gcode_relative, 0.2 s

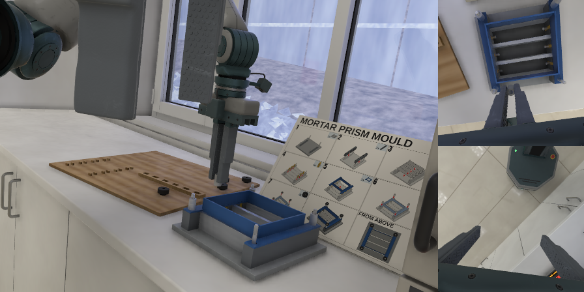R 496 -164 347, 0 0 -100, 0 100 0, 128. L 433 389 148, -1 2 -100, 82 -58 -2, 14. Base. Camera 575 -384 361, -19 96 -19, 97 21 13

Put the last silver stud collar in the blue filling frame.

T2 G91 G1 X39.8 Y-37.7 Z-3.1 A0.0 B0.0 C0.0 S0.0
